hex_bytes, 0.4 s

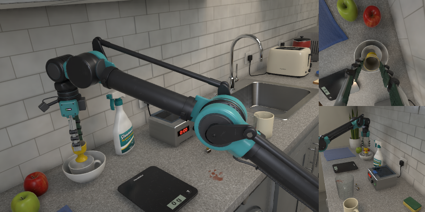R -313 409 762, -3 100 2, -17 -3 99, 48. Camera 564, -3 37 93, 100 8 0

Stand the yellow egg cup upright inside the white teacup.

81980EA1D85B7AC7E5A22
